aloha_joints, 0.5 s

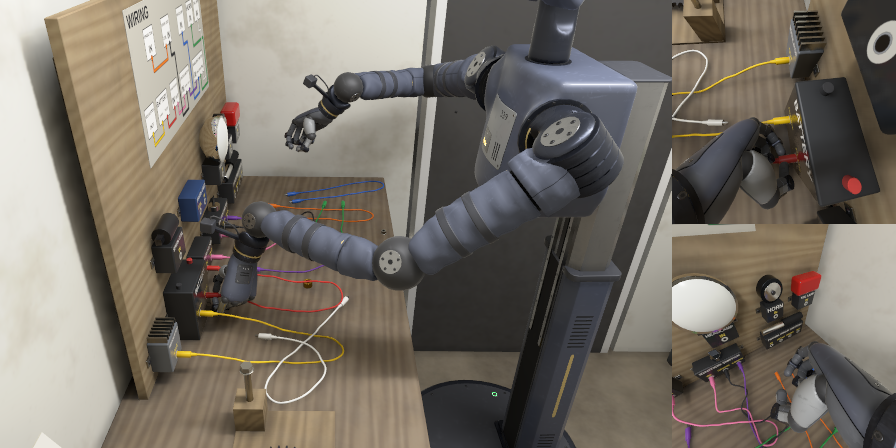R joints 30 70 -33 121 41 -75 110, 531 -346 218, 35 40 -85, 58 -80 -14, 10, tips 18 29 107, 18 65 108, 6 43 75, -10 40 66, -21 39 60. L joints 48 0 -46 54 13 -78 152, 695 41 42, 55 -44 -71, 9 -81 58, 1, tips 16 -34 106, 19 -58 107, 6 -43 69, -10 -41 62, -21 -40 56. Torso joints 753. Base. Camera 466 983 781, -3 -86 -51, -100 3 1
[0.846, -0.001, -0.811, 0.935, 0.226, -1.354, 2.655, 0.02, 0.016, -0.034, 0.106, 0.019, -0.058, 0.107, 0.006, -0.043, 0.069, -0.010, -0.041, 0.062, -0.021, -0.040, 0.056, 0.518, 1.224, -0.570, 2.117, 0.717, -1.305, 1.919, 0.11, 0.018, 0.029, 0.107, 0.018, 0.065, 0.108, 0.006, 0.043, 0.075, -0.010, 0.040, 0.066, -0.021, 0.039, 0.060, 0.753, 0.000, 0.000, 0.000]

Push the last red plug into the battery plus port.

[0.799, 0.053, -0.804, 1.090, 0.223, -1.436, 2.668, 0.12, 0.018, -0.028, 0.107, 0.017, -0.066, 0.108, 0.006, -0.043, 0.074, -0.010, -0.041, 0.065, -0.021, -0.040, 0.058, 0.510, 0.955, -0.684, 1.956, 0.303, -1.537, 2.203, 0.11, 0.018, 0.029, 0.107, 0.018, 0.065, 0.107, 0.006, 0.043, 0.074, -0.010, 0.040, 0.066, -0.021, 0.039, 0.060, 0.753, 0.000, 0.000, 0.000]
